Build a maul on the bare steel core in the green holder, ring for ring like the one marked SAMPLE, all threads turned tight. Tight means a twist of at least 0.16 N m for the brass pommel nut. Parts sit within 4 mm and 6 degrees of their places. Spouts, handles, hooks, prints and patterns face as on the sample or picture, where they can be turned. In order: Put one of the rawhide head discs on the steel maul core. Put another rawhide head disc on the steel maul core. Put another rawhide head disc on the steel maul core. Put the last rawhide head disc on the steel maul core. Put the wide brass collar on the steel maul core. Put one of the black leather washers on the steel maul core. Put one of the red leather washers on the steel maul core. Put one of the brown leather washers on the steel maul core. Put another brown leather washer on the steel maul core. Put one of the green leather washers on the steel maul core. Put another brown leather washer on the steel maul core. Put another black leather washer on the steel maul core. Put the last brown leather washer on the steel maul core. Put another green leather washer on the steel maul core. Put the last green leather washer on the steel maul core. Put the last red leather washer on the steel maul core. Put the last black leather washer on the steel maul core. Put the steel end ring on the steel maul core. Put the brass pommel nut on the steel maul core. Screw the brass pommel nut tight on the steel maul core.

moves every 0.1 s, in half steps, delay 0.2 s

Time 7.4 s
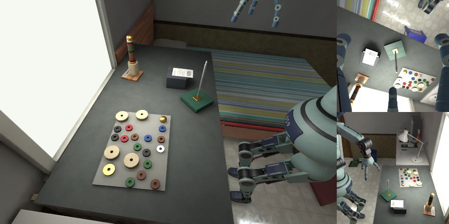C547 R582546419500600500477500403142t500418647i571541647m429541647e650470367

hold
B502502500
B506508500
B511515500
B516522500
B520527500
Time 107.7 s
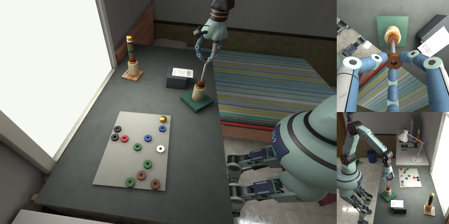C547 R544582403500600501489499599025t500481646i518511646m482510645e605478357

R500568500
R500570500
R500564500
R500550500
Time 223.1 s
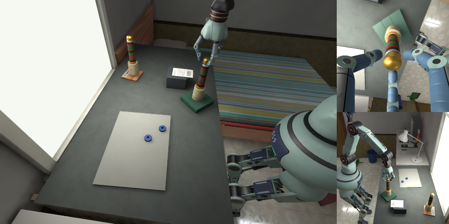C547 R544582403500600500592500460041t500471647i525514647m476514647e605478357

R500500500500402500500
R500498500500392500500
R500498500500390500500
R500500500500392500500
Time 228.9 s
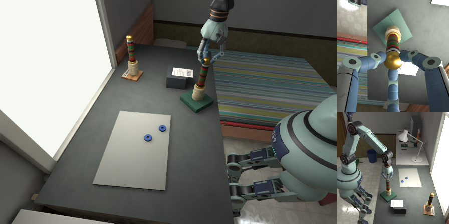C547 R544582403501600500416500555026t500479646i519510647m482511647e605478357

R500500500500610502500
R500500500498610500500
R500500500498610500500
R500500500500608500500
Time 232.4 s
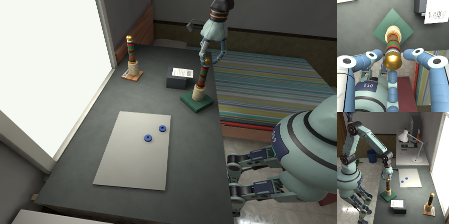C547 R544582403500600500557500582042t500471647i525514647m475514647e605478357

R500500500500392500500
R500500500500390502500
R500500500500390502500
R500500500500390500500
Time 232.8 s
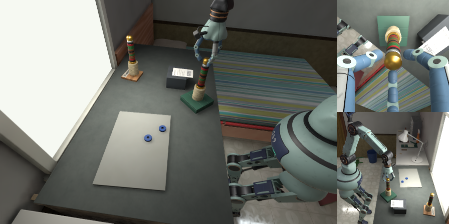C547 R544582403500600500479500598042t500471647i525514647m475514647e605478357

R500500500500392500500
R500500500500392500500
R500500500502390500500
R500500500502390500500
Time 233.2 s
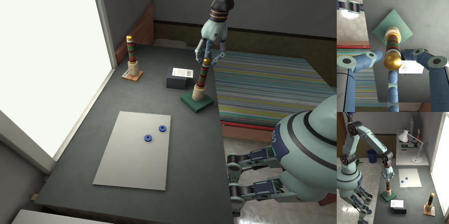C547 R544582403500600500413500550042t500471647i525514647m475514647e605478357

R500500500500392500500
R500500500500392500500
R500500500500392500500
R500500500500392500500
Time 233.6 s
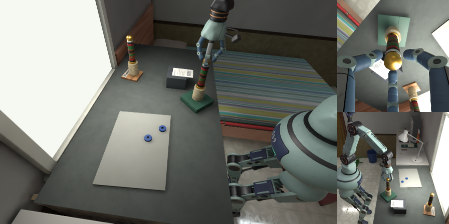C547 R544582403500600500405500470042t500471647i525514647m475514647e605478357

R500500500500390500500
R500500500500390500500
R500500500500392500500
R500500500500390500500
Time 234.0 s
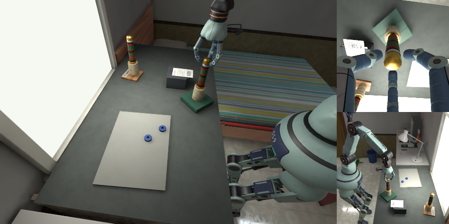C547 R544582403500600500458500409042t500471647i525514647m475514647e605478357

R500500500500392502500
R500500500500392502500
R500500500502416500500
R500500500502460500500
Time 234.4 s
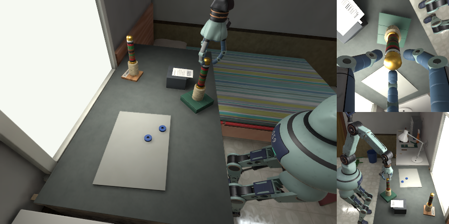C547 R544582403500600500538500408042t500471647i525514647m475514647e605478357

R500500500500490500500
hold
R500500500
Rt500505500i495497500m505497500
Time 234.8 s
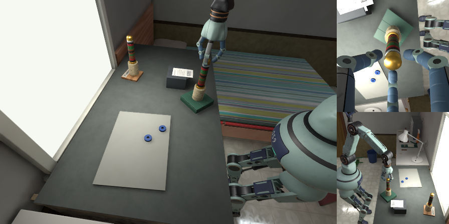C547 R544582403500600500563500422042t500471647i525514647m475514647e605478357

hold
Rt500505500i495497500m505497500
Rt500505500i495497500m506497500
Rt500505500i495497500m505497500
Rt500501500i498499500m502499500
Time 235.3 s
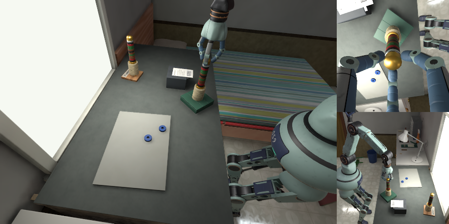C547 R544582403500600500562500422032t500476647i521512647m479512647e605478357

Rt500504498i495497497m505497497
Rt500507497i491495495m510494495
Rt500510496i488493494m513493494
Rm512493494
R500500500500524500500
R500500500500568500500
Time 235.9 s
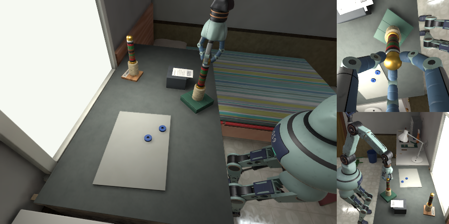C547 R544583403500600500562500422026t500479647i518511647m482510647e605478357

R500498500500598500500
R500498500500608500500
R500500500500608500500
R500500500500608500500
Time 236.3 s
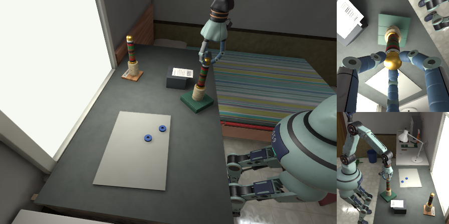C547 R544583403500600500512500401026t500479647i519510647m482511647e605478357

R500500500498608500500
R500500500498608500500
R500500500500610500500
R500500500500610500500
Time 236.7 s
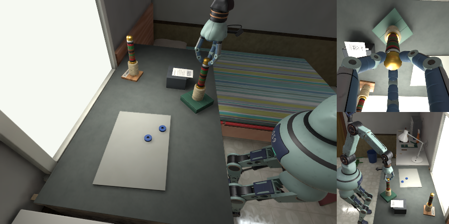C547 R544583403500600500436500423026t500479647i519510647m482511647e605478357

R500500500498608500500
R500500500498608500500
R500500500500610500500t500509496i488495495m510492495
R500500498500608500500
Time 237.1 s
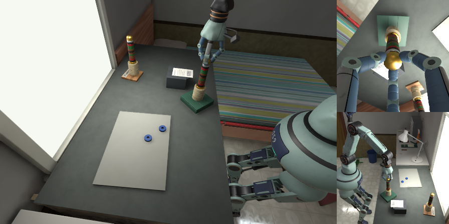C547 R544583403500600500400500495026t500479647i519510647m482511647e605478357

R500500498500608500500
R500500500498608500500
R500500500498608500500
R500500500500608500500
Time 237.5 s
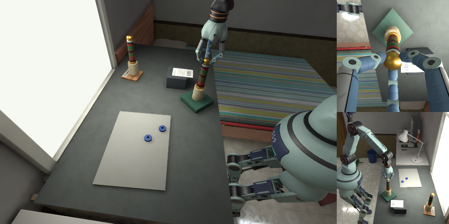C547 R544583403500600500429500571026t500479646i518510647m482510647e605478357

R500500500500608500500
R500500500500608500500
R500500500500610500500
R500500500500608500500
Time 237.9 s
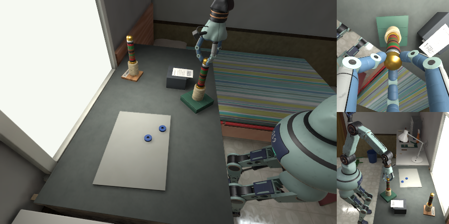C547 R544583403500600500504500600026t500479646i518510647m482510647e605478357

R500500500500610500500
R500500500498608500500
R500500500498608500500
R500500500500608500500
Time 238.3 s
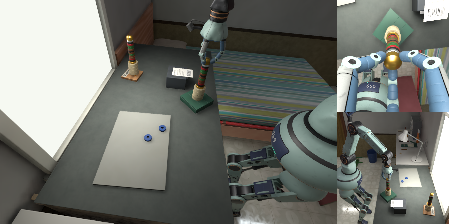C547 R544583403500600500577500564026t500479646i518510647m482510647e605478357

R500500500500608500500
R500500500500608500500
R500500500500584500500
R500500500500542500500
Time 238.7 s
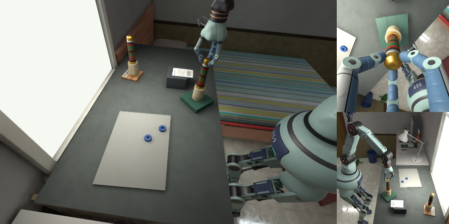C547 R544583403500600500599500488026t500479646i518510647m482510647e605478357

hold
hold
Rt500507497i491496496m508494496
Rt500502499i497499499m503498499
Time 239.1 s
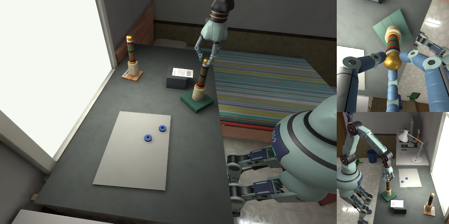C547 R544583403499600500592500460026t500479646i518510647m482510647e605478357

Rt500499500i501501500m499501500
Rt500497500i503502500m497502500
Rt500495500i504502500m496502500
Rt500493500i506503500m494503500
Rt500496500i504502500
Rm497501500
R500500500500492500500
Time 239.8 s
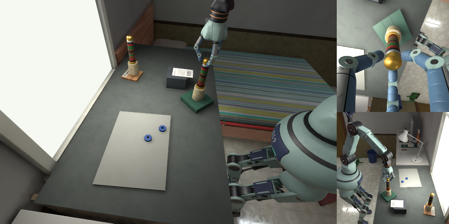C547 R544583403499600500592500460037t500473647i523513647m478513647e605478357

R500500500500456500500
R500500500500416500500
R500500500500400500500
R500500500500398500500
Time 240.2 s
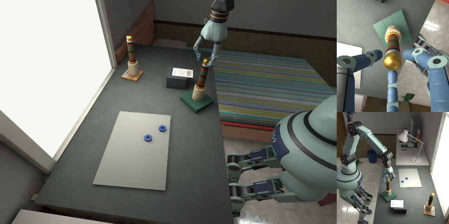C547 R544583403500600500597500474042t500471647i525514647m475514647e605478357

R500500500502396500500
R500500500502394500500
R500498500500396500500
R500500500500396500500
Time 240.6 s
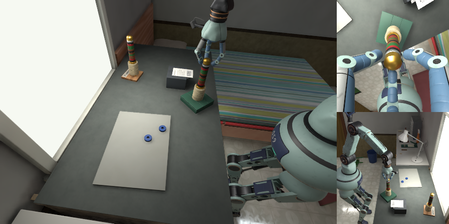C547 R544583403500600500587500550042t500471647i525514647m475514647e605478357

R500500500500396500500
R500500500500396500500
R500500500500396500500
R500500500500396500500
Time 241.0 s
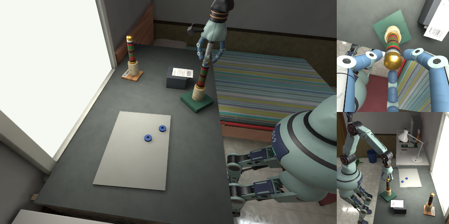C547 R544583403500600500525500597042t500471647i525514647m475514647e605478357

R500500500500396500500
R500500500500396500500
R500500500500396500500
R500500500500396500500
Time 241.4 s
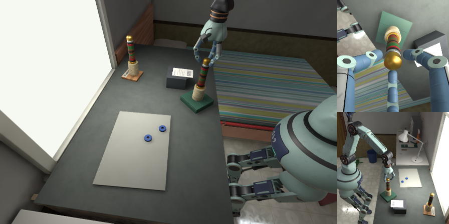C547 R544583403500600500448500586042t500471647i525514647m475514647e605478357

R500500500500396500500
R500500500500402500500
R500500500500440500500
R500500500500480500500
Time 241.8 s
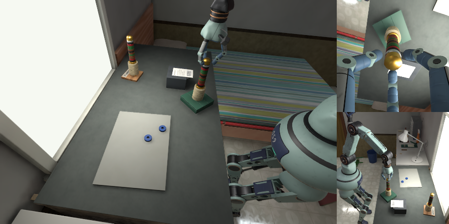C547 R544583403500600500403500522042t500471647i525514647m475514647e605478357

hold
hold
Rt500505500i495498500m506497500
hold
Rt500505500i495498500
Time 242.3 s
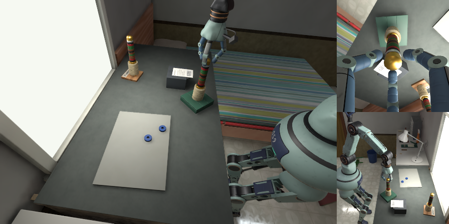C547 R544583403500600500400500496042t500471647i525514647m475514647e605478357

Rt500505500i495497500m506497499
Rt500505500i496497500m506497499
Rt500503500i498498500m501499499
Rt500505498i494496497m507496497
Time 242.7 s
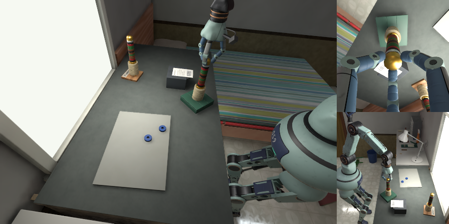C547 R544583403500600500400500496030t500477647i520512647m480511647e605478357

Rt500509495i487493493m514492493
hold
Rm513493494
R500498500500510500500i489494495
R500498500500526500500
R500500500500536500500
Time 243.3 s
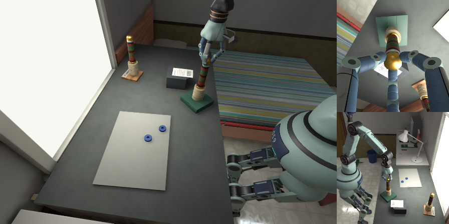C547 R544583403500600500400500497026t500479646i518510646m482510647e605478357

R500498500500540500500
R500498500500540500500
R500500500500542500500
R500498498500542500500
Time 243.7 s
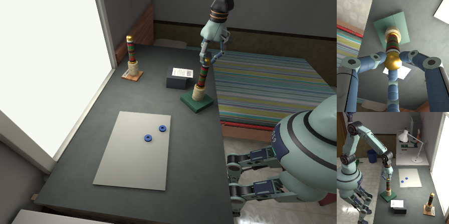C547 R544583403500600500403500524026t500479646i518510646m482511647e605478357

R500498498500540500500
R500500500500540500500m511492494
R500498500500540500500
R500498500500540500500
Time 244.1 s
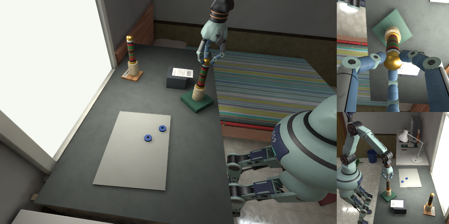C547 R544583403500600500415500553026t500479646i518510646m482511647e605478357

R500498500498540500500
R500498500498542500500
R500498500500542500500i488495494
R500498500500540500500
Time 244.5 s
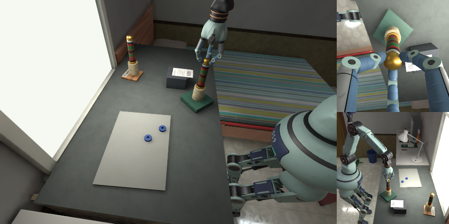C547 R544583403500600500436500576026t500479646i518510646m482510647e605478357

R500498500500540500500
R500498500500542500500
R500498498500540500500
R500498498500540500500
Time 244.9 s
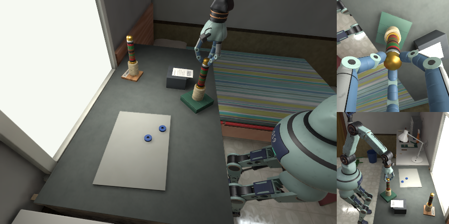C547 R544583403500600500463500593026t500479646i518510646m482510647e605478357

R500498500500540500500
R500498500500540500500
R500498500500542500500
R500498500500542500500
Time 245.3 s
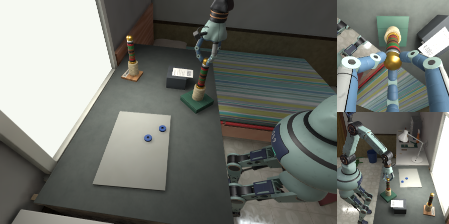C547 R544583403500600500492500600026t500479646i518510646m482510647e605478357

R500498500500540500500
R500498500500540500500t500510496i486495494m512491493
R500498500498542500500t500511495i483495492m513489492
R500498500498536500500t500513495i481495492m514487492
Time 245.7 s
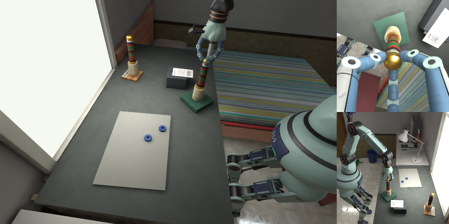C547 R544583403500600500523500597026t500479646i519509646m483511646e605478357

R500498500500524500500
R500498500500516500500
R500498500500514500500i480496491m513486491
R500500500500496500500
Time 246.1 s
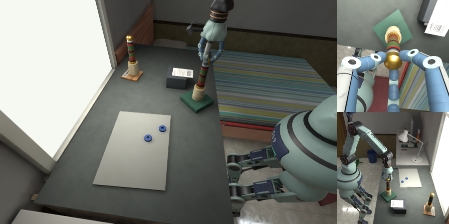C547 R544583403500600500545500589026t500479646i520509646m484512646e605478357

Ri480497491m512485491
hold
hold
hold
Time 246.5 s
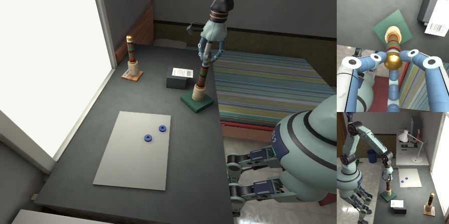C547 R544583403500600500544500590026t500479646i519509646m483511646e605478357

R500500500500496500500t500507497i489497496m508492496
R500500500500490500500t500501500i499500500m501499500
R500500500500488500500t500498500i502501500m498501500
R500500500500486500500t500496500i503502500m497502500
R500500500500486500500t500491500i508505500m492504500
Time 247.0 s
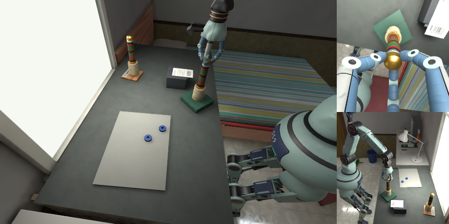C547 R544583403500600500539500592028t500478647i520510647m482512647e605478357

R500498500500488500500t500479500i518511500m480511499
R502482500t500471500i525516500m473515500
R504464498500498500500t500465500i530519500m468517500
R511444491
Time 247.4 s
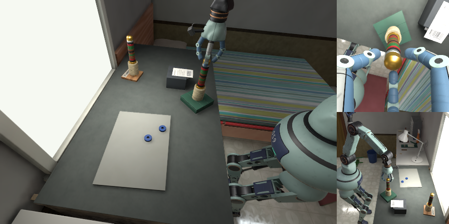C547 R544582403500600500530500595057t500463647i532517647m469519647e605478357

R521430484
R534424475
R547428468
R555440461
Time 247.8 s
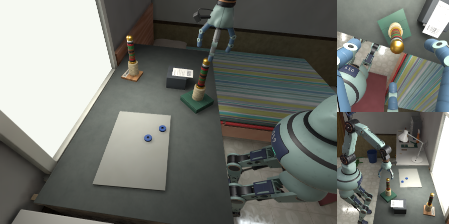C547 R548569400500600500530500595116t500433647i557533647m443533647e611475353

R555456459
R545470468
R534482477
R517492488
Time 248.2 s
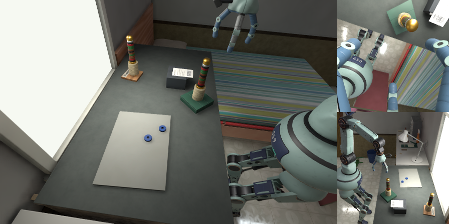C547 R559557392499600500530500595118t500433647i558534647m442533647e624470343

hold
hold
hold
R500500498
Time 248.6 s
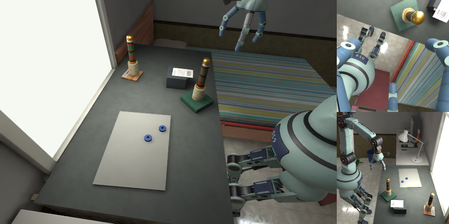C547 R563555390500600500530500595118t500433647i558534647m442533647e629469339

hold
R500500500
hold
hold
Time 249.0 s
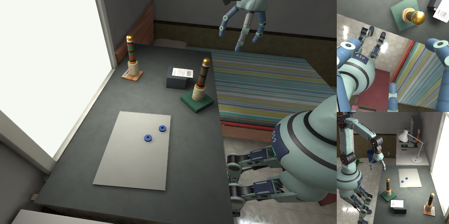C547 R563555390500600500530500595118t500433647i558534647m442533647e629469339

hold
hold
hold
hold
